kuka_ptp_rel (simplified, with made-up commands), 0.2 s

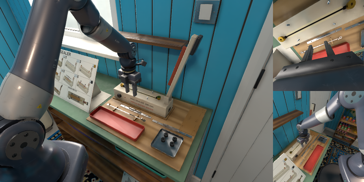R joints 31 48 83 0 49 10, 476 -249 126, 0 0 -100, -64 -76 0, 41. Torso joints 584. Base. Camera -168 -311 600, 81 4 -59, 1 -100 -6

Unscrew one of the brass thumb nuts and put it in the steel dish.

PTP_REL {A1 -4.64, A2 2.37, A3 -6.69, A4 0.15, A5 4.27, A6 5.49}
